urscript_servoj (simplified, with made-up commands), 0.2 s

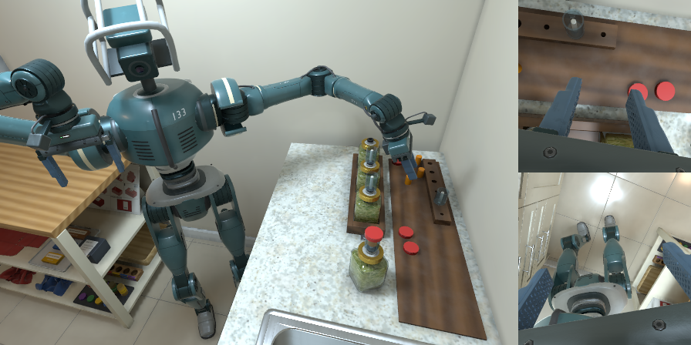R joints 144 41 -102 110 -44 99 -111, 321 -147 396, 0 0 -100, 0 -100 0, 110. L joints 84 98 -81 93 -109 74 48, 385 658 185, 29 36 -89, 77 -63 0, 46. Torso joints 485. Base. Camera 937 92 761, -77 16 -61, 29 95 -11
right: servoj([2.5093, 0.7084, -1.7858, 1.9202, -0.7719, 1.7246, -1.9450])
right: rq_move(0)
left: servoj([1.4696, 1.7111, -1.4098, 1.6268, -1.9070, 1.2984, 0.8414])
left: rq_move(149)
set_torso([0.485])
set_base([0.000, 0.000, 0.0000])

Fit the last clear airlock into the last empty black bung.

right: servoj([2.5089, 0.7075, -1.7861, 1.9197, -0.7721, 1.7247, -1.9451])
left: servoj([1.4184, 1.6549, -1.4504, 1.4344, -1.8910, 1.1757, 0.7826])
set_base([0.000, 0.000, 0.0001])
